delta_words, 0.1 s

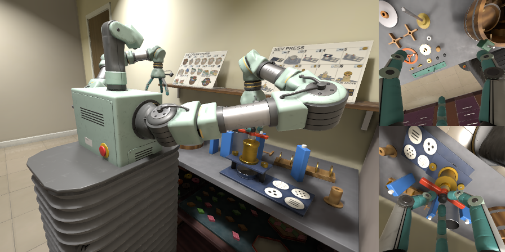R 261 188 653, 19 98 6, -73 9 68, 27, tips 0 -22 146, 19 11 147, -19 11 147. L -200 118 1158, 0 100 0, 80 0 -60, 142, tips 0 82 147, 71 -41 147, -71 -41 147. Base. Camera 1213, 1 28 96, 100 -4 0

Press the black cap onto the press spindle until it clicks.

R right 1 up 9 tipleft 2 open 1t500501500i500500500m500500500 L right 0 B500500500
